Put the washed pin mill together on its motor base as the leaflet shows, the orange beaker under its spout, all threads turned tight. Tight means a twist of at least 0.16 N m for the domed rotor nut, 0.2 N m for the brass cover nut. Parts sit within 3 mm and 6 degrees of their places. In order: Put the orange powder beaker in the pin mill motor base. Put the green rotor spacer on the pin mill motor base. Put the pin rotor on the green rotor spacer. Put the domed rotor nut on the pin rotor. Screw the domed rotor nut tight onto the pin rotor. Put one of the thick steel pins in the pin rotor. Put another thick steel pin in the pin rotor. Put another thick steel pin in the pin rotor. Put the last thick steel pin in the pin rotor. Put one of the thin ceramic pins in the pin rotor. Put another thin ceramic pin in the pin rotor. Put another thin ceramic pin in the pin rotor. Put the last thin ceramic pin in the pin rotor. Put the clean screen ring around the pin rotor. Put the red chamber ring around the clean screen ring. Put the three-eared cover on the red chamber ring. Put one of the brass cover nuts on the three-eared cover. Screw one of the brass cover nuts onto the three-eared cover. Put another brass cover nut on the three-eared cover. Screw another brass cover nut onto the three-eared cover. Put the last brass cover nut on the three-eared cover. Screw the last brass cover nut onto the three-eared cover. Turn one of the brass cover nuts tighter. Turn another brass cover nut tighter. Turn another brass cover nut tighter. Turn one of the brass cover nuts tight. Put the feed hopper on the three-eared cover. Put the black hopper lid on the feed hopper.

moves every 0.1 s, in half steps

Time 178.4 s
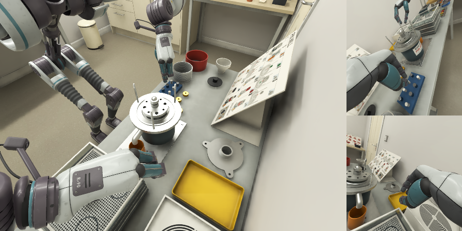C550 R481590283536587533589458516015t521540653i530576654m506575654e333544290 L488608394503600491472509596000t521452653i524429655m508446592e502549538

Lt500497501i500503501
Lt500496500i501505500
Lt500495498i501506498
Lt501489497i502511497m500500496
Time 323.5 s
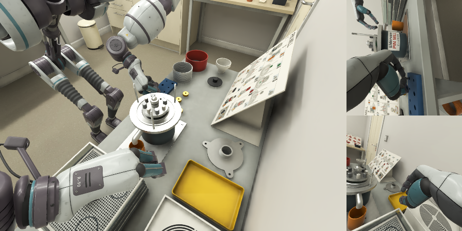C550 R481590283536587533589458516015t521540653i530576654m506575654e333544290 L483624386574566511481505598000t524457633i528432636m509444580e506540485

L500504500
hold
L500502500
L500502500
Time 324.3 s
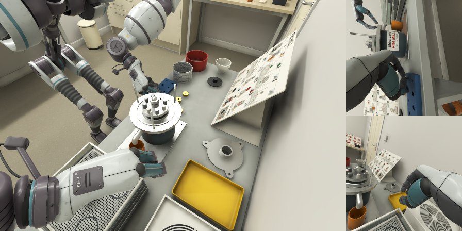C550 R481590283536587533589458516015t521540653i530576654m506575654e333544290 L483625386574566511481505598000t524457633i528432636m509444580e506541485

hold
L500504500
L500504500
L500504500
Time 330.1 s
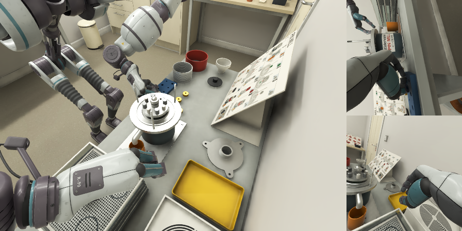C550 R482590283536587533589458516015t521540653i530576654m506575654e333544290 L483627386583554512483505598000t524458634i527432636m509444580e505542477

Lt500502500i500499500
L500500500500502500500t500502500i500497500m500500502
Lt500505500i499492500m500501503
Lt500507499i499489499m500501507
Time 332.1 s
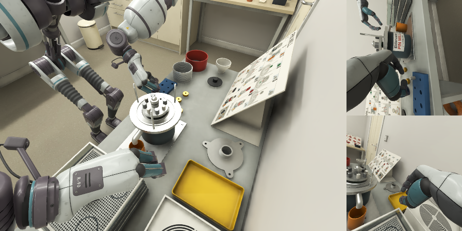C550 R481590283536587533589458516015t521540653i530576654m506575654e333544290 L483619386573568509483505598009t524463633i526420635m509446592e506537490

Lt500504505i499495507
Lt500517516i496480517
Lt499534519i496462517m500500501
Lt501542512i498463509
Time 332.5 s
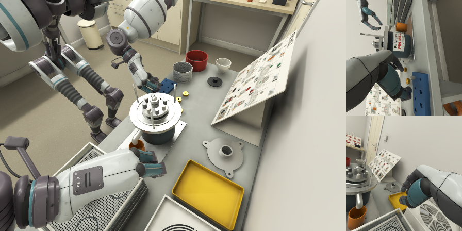C550 R481590283536587533589458516015t521540653i530576654m506575654e333544290 L483619386573568509483505598039t524481649i522397653m509446593e506537490

Lt499532503i500474500
Lt497516499i500489498
Lt497506499
hold
L500500500498500501500t500497501i500501500
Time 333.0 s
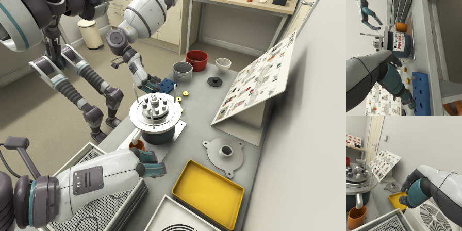C550 R481590283536587533589458516015t521540653i530576654m506575654e333544290 L483619386573568509483505598084t522513652i521371653m509446593e506537490

L500494500498500505500t500493501i500504501
L501488502497500512500t500490501i500507501
L503484503495498519500t500490500i500509501
L503484501494500527500t500490500i500510501
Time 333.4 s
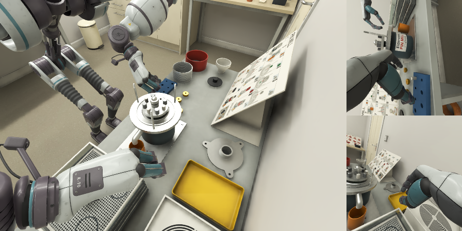C550 R481590283536587533589458516015t521540653i530576654m506575654e333544290 L483617386567574508482506598070t522503653i522379654m509446593e506537495

L503484503494500531500t500490500i500510500e502494560
L503482503493500534500t500490500i500510500e499496564
L505482502491498534500t500489500i500510500e499502564
L507480501489498535500t500489500i500510500e499504564
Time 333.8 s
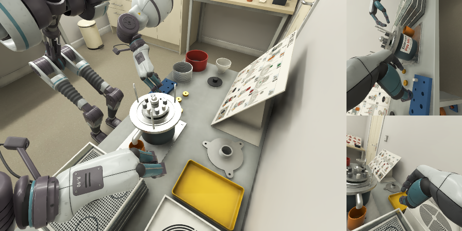C550 R481590283536587533589458516015t521540653i530576654m506575654e333544290 L482614387551586504480507598053t522492653i522391655m509446593e506536507

L506484504491498534500t500489500i500511500
L506484504491500534500t500490500i500511500
L505484502491500534500t499491500i500511500
L505484502491498534500t500491500i501511500
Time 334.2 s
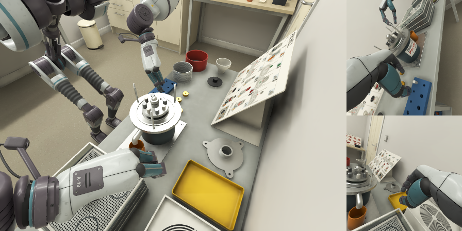C550 R481590283536587533589458516015t521540653i530576654m506575654e333544290 L482611387525597498477508597030t522477653i522407655m509446593e505538519

L505484502491498534500t500491500i501511500
L506486504491500534500t500491500i501510500
L506488504489500531500t500492500i501505500e492510538
L505488502492498527500t500497500i500503500
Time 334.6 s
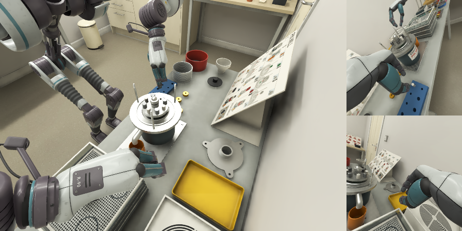C550 R482590283536587533589458516015t521540653i530576654m506575654e333544290 L482608387501600491474509596014t521467653i523419655m509446593e504541528

L503488501494498522500t500501500i500501500
L503488501494500518500t500497499i500505499m500500498
L501494502t500499500i500501500m500499500
Lt500497500i500502500
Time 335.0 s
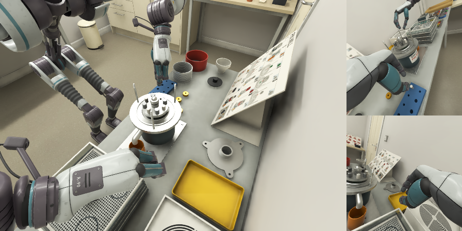C550 R481590283536587533589458516015t521540653i530576654m506575654e333545290 L482606387489599487473509596011t522465653i523421654m509446592e503542532

Lt500493499i501506499m500500498
Lt500499500i500501500m500501500
Re498492501 L500504500i500497500m500500501
L498518501500498500500i499495501
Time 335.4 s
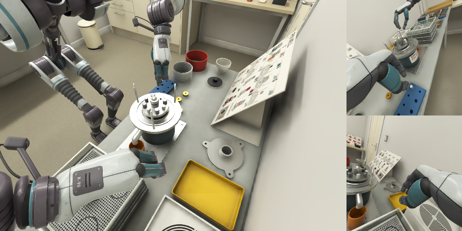C550 R481590283536587533589458516015t521540653i530576654m506575654e333544290 L482606387489599487473509596007t522462653i524423654m509446592e503542532

L498536501t500502500
L496558502500498500500
L499558498500496500500e505530496
L498552501e503524492
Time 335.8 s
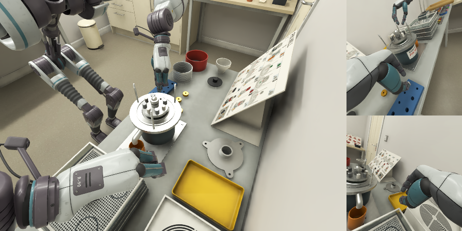C550 R482590283536587533589458516015t521540653i530576654m506575654e333544290 L482616387489599487471509595011t521464653i523420655m509445593e504547531

L498540501
L498530501
L500520500t500499500i500502500
L500512500500502500500t500495500i501506500
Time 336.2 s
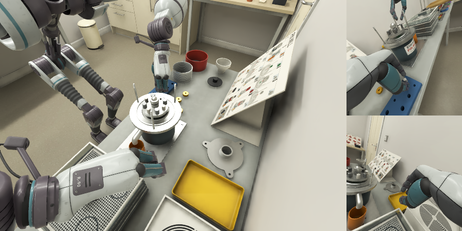C550 R481590283536587533589458516015t521540653i530576654m506575654e333544290 L482623387489599487470509595010t521464653i523420655m509445593e504550530

L502504499500504500500
L502500499500504500500t500496500i501506500
Lt500496500i501505500
Li501505500
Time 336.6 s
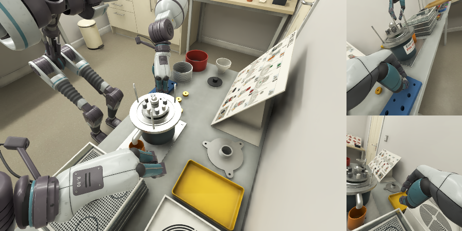C550 R481590283536587533589458516015t521540653i530576654m506575654e333544290 L482623387489599488472509596001t522458653i524427655m509445593e504550530

Lt500496500i501506500
Lt500498499i500504498m500500499
Lt501494498i501508497m500500497
L500498500t501489496i502511495m500501496
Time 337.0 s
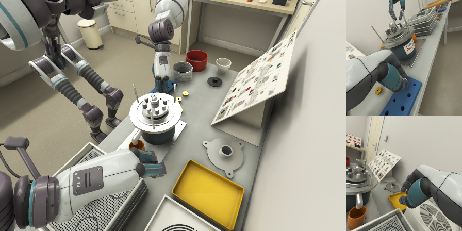C550 R481590283536587533589458516015t521540653i530576654m506575654e333544290 L482623387489599487472509596000t522458653i524430655m509445592e504550530

L500488500t501488496i502512496m500500496
L500474500t501487496i502512496m500500496
L500458496m500500496e498474496
L502446488i502513496m500500496e499464494
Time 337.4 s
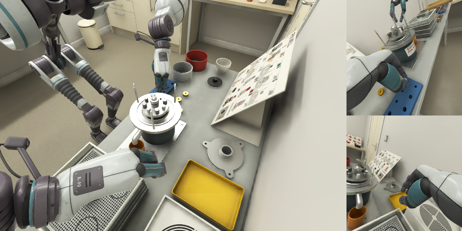C550 R482590283536587533589458516015t521540653i530576654m506575654e333544290 L482618387489599487472509596000t521456652i525430655m509445586e504548530

L504428472i502513495m500500496e501458478
L506416458m500500496e503454466
L506410447m500500496e505450455
L509410444t502487496m500500497
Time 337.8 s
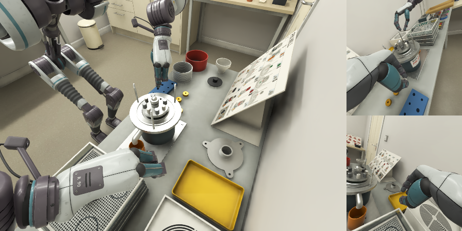C550 R482590283536587533589458516015t521540653i530576654m506575654e333543290 L483602379489599487472509596000t521456652i525430655m509445581e504538524

L508416438m500499498
L509422435500498500500e499456437
L512428425e498458429
L511438419499498498500e498466423
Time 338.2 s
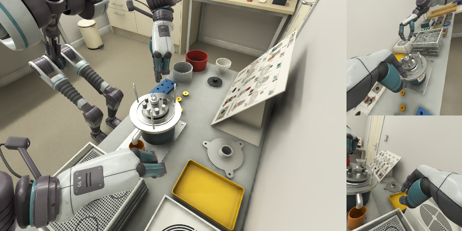C550 R482590283536588533589458516015t521540653i530576654m506575654e333544290 L485586368489599488472509595000t521456652i525430655m509445579e504529511

L512462417e499482420
L513490423e499494426
L510518441e501506445
L507528460
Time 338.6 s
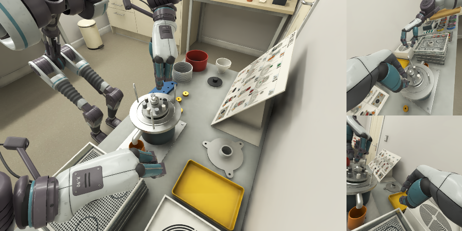C550 R481590283536587533589458516015t521540653i530576654m506575654e333543290 L487580351489599488471509595000t521456652i525430655m509444579e504527495

L504532483
L500522496
L498512501t503487497m500500499
hold
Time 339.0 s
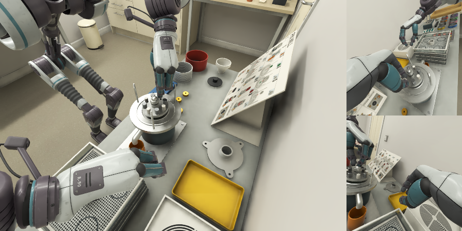C550 R482590283536587533589458516015t521540653i530576654m506575654e333543290 L488586347489599487471509595000t521456653i525430655m509444579e505530493

hold
hold
hold
L500502500504500500500
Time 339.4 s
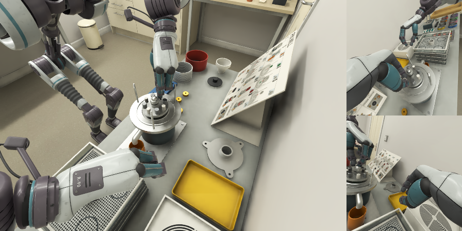C550 R481590283536587533589458516015t521540653i530576654m506575654e333543290 L488586347489599487471509595000t522456653i525430655m509444578e505530493

L498502501508500503500
L497504499
L500506500
L503508501
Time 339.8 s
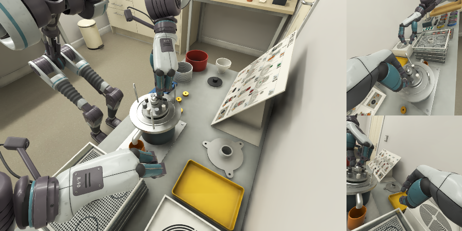C550 R481590283536587533589458516015t521540653i530576654m506575654e333543290 L487587348488599491471506596000t522456653i525430655m509444578e505530491

L501508502
L500508500
L499506498
L500506500
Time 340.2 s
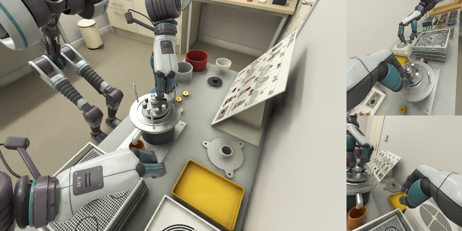C550 R481590283536587533589458516015t521540653i530576654m506575654e333543290 L487588348488599491471506596000t522456653i525430655m509444578e505531491

L500506500
hold
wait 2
L500502500500502500500t502494498i501507498
L500502500500504500500t500499500i500501500
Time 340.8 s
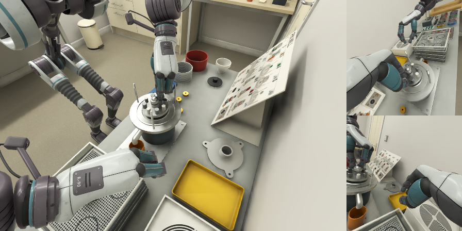C550 R481590283536587533589458516015t521540653i530576654m506575654e333543290 L487589348488599491472506596000t522456653i525430655m509444578e505531491

L499500503500502500500t500501500i500499500
L499500503500498500500
L497500503t500501500i500499500
L497500503i500499500e498492501
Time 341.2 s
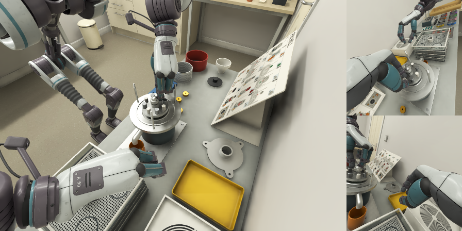C550 R481590283536587533589458516015t521540653i530576654m506575654e333543290 L487589348488599490471506596001t522458653i525428655m509444578e505531492

L499500503t500504500i500496500
L499500503502502499500t500503500i500496499
L502496504
L503492503
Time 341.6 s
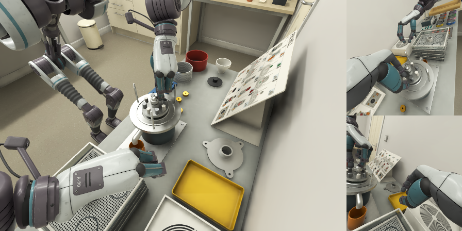C550 R482590283536587533589458516015t521540653i530576654m506575654e333544290 L487589349488599491472505596006t522461653i525424654m509444578e505530492

L505484502
L503480501i499500501m500501504
L500484500m500501507
L500494500i499500500m500500507
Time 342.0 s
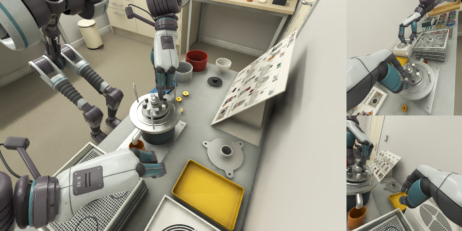C550 R481590283536587533589458516015t521540653i530576654m506575654e333544290 L488585349488599491472505596006t522461653i524423655m509446582e504529493

Lm500499506
Lm500499505
L500498500m500500503
L500488500m500500503
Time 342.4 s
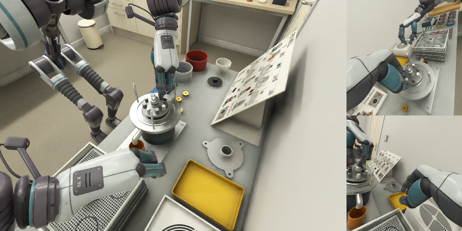C550 R482590283536587533589458516015t521540653i530576654m506575654e333544290 L488585349488599491472505596007t522461653i524423655m509445589e504529493

L501476502
L504472509m500500502
L505476517m500501502e497484519
L504486514
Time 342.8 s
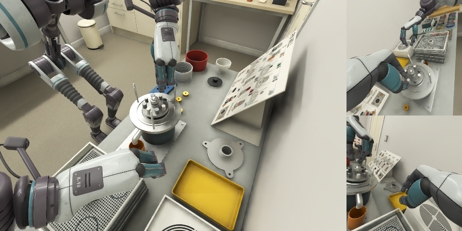C550 R481590283536587533589458516015t521540653i530576654m506575654e333544290 L488581350488599491472505596006t522461653i524423655m509445591e504527495

hold
hold
hold
hold
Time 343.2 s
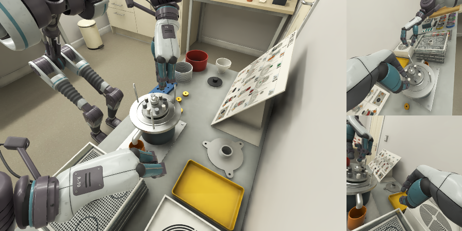C550 R481590283536587533589458516015t521540653i530576654m506575654e333544290 L488580351488599491472505596006t522461653i524423655m509446593e504526495

Li499499500
Lt499510502i499486501m499498506
Lt497536502i498458498m498484529
L500500500t497560493i500436486m496443546
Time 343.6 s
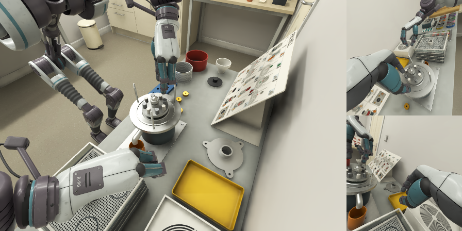C550 R481590283536587533589458516015t521540653i530576654m506575654e333544290 L488580352488599491472505596049t519485656i522393655m507437614e504526495

Lt500566478i505441479m498413533
Lt502547476i507461479m499414506
Lt500523483i506481487
Lt501507493i503492494m500479492
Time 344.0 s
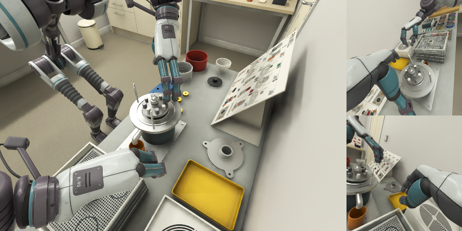C550 R481590283536587533589458516015t521540653i530576654m506575654e333544290 L488580352488599491472505596119t520543632i529342632m505342633e504526495

Lt501503497
L501500502t501495505i500501502m500501502
L503500516t500491508i500505505m500506506
L504498535t500489509i500508508m500509509
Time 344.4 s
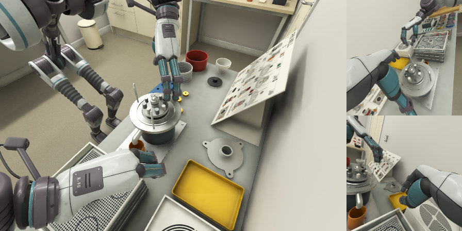C550 R481590283536587533589458516015t521540653i530576654m506575654e333544290 L489580354488599491472505596119t521537638i530344634m505344636e504526497

L504490561t500489507i500510509m500511509
L505482583500498500500t501490506i500511509m500511509e497494584
L507484599500496500500i500511508m500511508e491492597
L514492605502494499500i500511507m500511507e488498605
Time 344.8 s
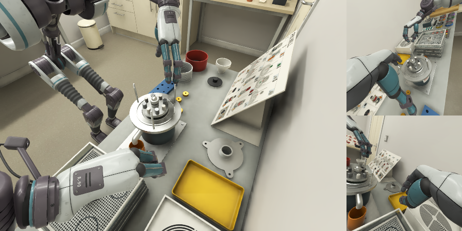C550 R481590283536587533589458516015t521540653i530576654m506575654e333544290 L490577372489599491470506595119t522525645i529357646m506358648e503526513

L522510604505492496500t500498501i500511507m500511506e487508597
L530526600507490495500t499498501i500511507m500507504e484512591
L534542594507488495500t500497503i500504503m500504503e484520585
L534550590507488495500t500494504i500505503m500504503e483526583
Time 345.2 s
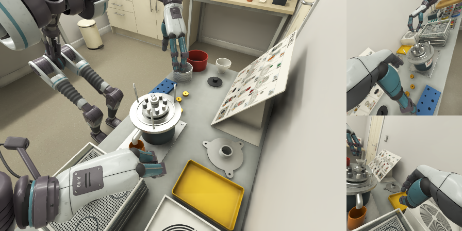C550 R481590283536587533589458516015t521540653i530576654m506575654e333544290 L496583392494600493463504593119t522522648i529368653m506367653e500529533

L535556587507488495500t500492505m500503502e481526578
L535558587507486495500e477524575
L535558587507486495500t500497500i500501500m500502500
L532554586507488495500t500498501i500499500m500501500
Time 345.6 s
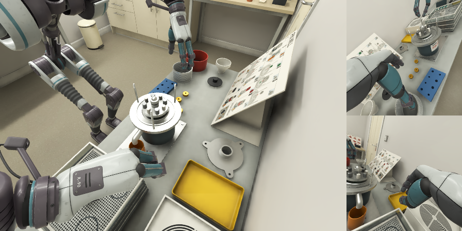C550 R481590283536587533589458516015t521540653i530576654m506575654e333544290 L504595411498600496454502589119t521515651i529371653m506370655e495535550

L527546580507490495500
L522538573505492496500e471520560
L516526558504494498500
L514518542
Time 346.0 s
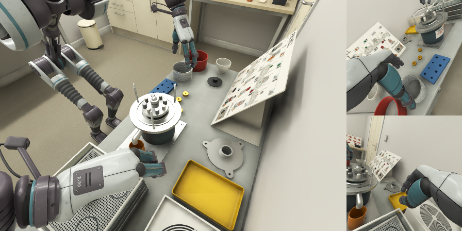C550 R481590284536587533589458516015t521540653i530576654m506575654e333544290 L508602425500600499450501586119t521514652i529370653m506370655e490540563

L507510521
hold
hold
hold
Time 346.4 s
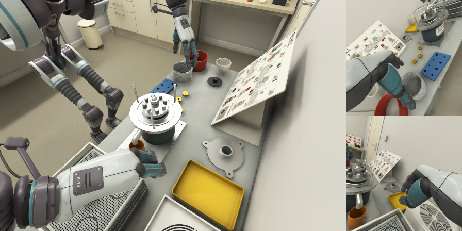C550 R482590283536587533589458516015t521540653i530576654m506575654e333544290 L509603427500600499450500586119t521514652i529370653m506370655e488541565

hold
L500516500500498500500
L500532500500496500500
L500546500
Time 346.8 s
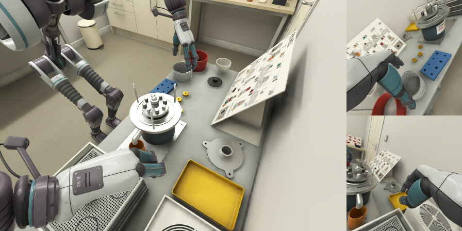C550 R481590283536587533589458516015t521540653i530576654m506575654e333544290 L509608427500600499448500585119t521514652i529370653m506370655e489542564

L500550500499498498500
L500546500e505510496
L500536500
L500524500500500500500
